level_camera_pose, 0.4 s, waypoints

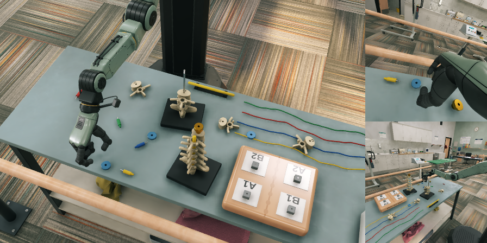R -284 1060 625, 26 94 -22, -58 -3 -81, 28, tips 22 24 128, 22 89 130, 8 53 89, -14 49 80. Base. Camera 1097, 0 81 59, 100 -1 0
R429765406526594478442497419028t500500500i500500500m500500500r500500500 B500500500

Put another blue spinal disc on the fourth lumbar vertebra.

R434771403526594478442497419028
